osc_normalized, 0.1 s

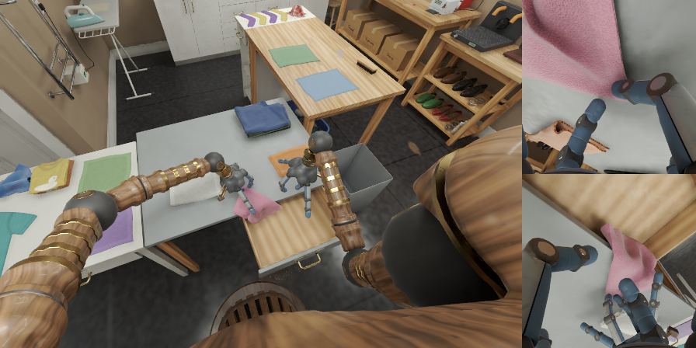R 510 -320 929, 0 26 -97, 0 97 26, 45, tips 0 -32 179, 146 0 157, 0 32 179, -146 0 157. L 641 -137 826, -1 -39 -92, 0 92 -39, 18, tips 0 18 177, 144 0 159, 0 -20 179, -146 0 157. Base. Head -20 56. Camera 101 -26 1764, 52 -19 -83, -34 -94 0

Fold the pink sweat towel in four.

[0.000, 0.000, 0.000, 0.000, 0.000, 0.000, 0.54, 0.000, 0.000, 0.000, 0.000, 0.000, 0.000, 0.000, 0.000, 0.000, 0.000, 0.000, 0.000, 0.038, 0.018, 0.001, 0.008, -0.001, 0.000, 0.63, 0.000, 0.000, 0.000, 0.000, 0.000, 0.000, 0.000, 0.000, 0.000, 0.000, 0.000, 0.000, 0.000, 0.000, 0.000, 0.000, 0.000]
